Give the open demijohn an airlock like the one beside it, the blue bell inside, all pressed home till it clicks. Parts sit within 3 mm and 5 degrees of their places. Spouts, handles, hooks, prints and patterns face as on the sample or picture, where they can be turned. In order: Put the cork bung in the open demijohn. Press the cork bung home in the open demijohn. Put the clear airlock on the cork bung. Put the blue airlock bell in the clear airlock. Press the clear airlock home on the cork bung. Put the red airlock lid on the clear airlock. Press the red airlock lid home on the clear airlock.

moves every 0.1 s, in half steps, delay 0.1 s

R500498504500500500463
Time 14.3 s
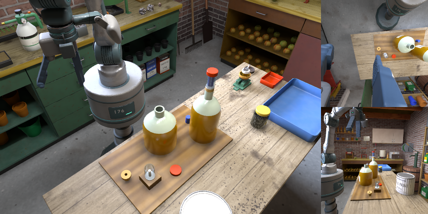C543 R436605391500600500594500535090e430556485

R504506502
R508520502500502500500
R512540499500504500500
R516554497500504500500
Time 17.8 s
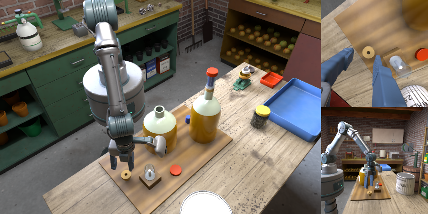C543 R463709382500600499600500494053e445578450

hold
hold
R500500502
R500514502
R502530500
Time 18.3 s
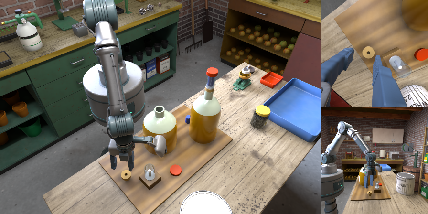C543 R463708383500600499600500494053e445578450

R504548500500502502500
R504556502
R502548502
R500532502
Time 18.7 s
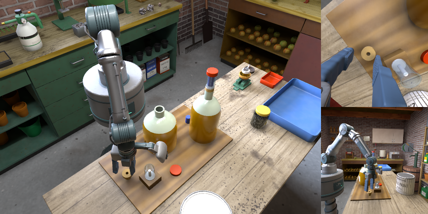C543 R464718382499600500600501493053e447583446

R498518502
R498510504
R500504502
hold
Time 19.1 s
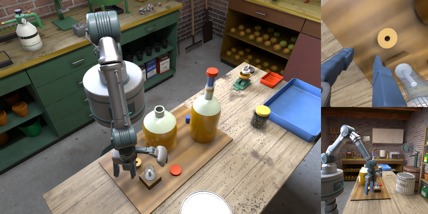C543 R464723382499600500600501493053e448586443

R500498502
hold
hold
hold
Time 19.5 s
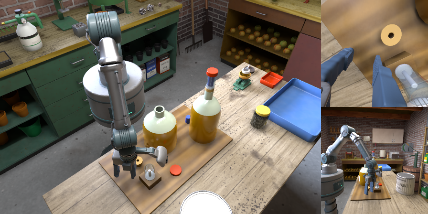C543 R464724382499600500600501493053e448586443

R502484502
R504468502
R506450506500498500500
R509440516
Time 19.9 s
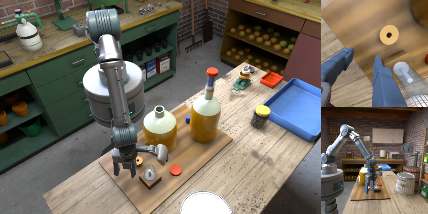C543 R464720382499600499600500493053e448585444

R522438537500494500500
R535444558500492500500
R539460564500492500500
R537480558500494500500
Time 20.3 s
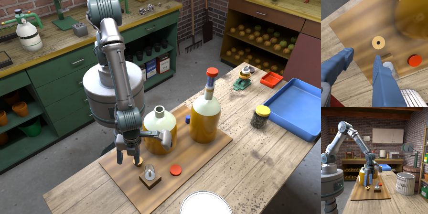C543 R470708391500600499600500497053e448576454

R528496545
R520506533502498498500
R509510520
R502514508
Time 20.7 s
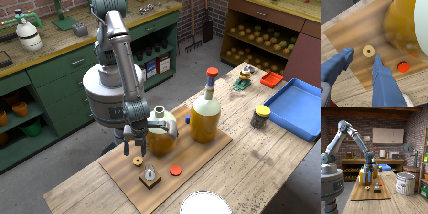C543 R475708399500600499600500500053e451572460

R498514502500500500500
R498512500
R500508502
R500506502
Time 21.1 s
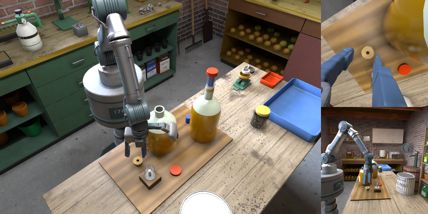C543 R475711400500600499600500500053e452573458

hold
R498498502
hold
hold
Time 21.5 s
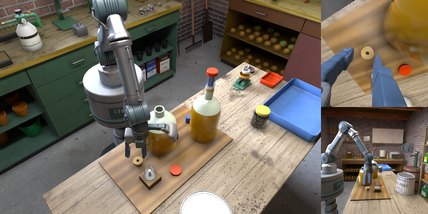C543 R475712400500600499600500500053e452574458

R498518502
R498538502
R500550502
R500548502
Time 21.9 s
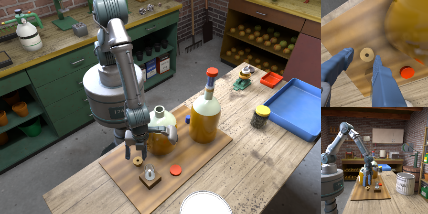C543 R475717400500600500600500500053e453576455

R500536502
R498520502
hold
hold
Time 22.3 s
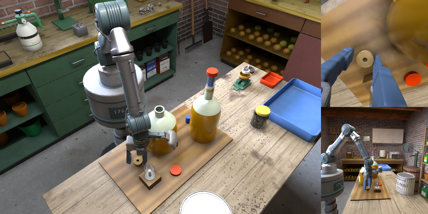C543 R475724400500600499600500500053e455581451

hold
R500498502500500500460
R500498502500500500460
R500498502500500500460
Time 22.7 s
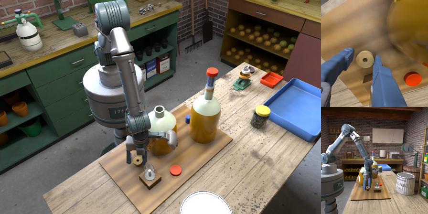C543 R475724400500600499600500500045e455581451

R500498502500500500490
R498498502500500500490
R498498502500500500490
R498494502
R500486502
R500468502
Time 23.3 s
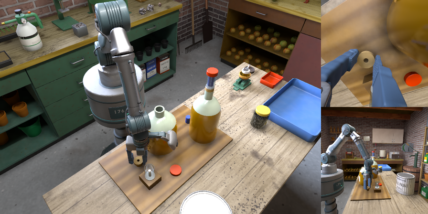C543 R475724400500600500600500500041e455581451

R500448504
R502426506
R506408510500502500500
R513396515
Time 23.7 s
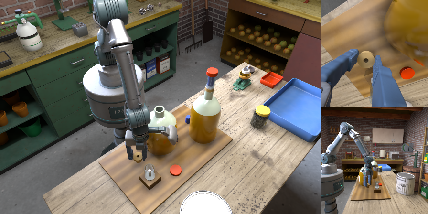C543 R475714400500600499600500500041e453575457

R517396523500504500500
R521398527
R526400531502502500500
R530402537502502500500
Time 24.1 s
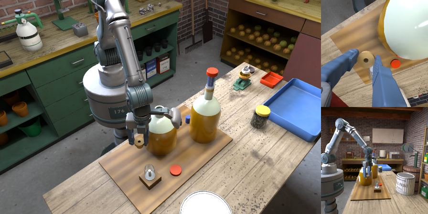C543 R479693404500600499600500497041e449565471

R532406541502504498500
R534410544500504498500
R538412548
R541416552502502500500
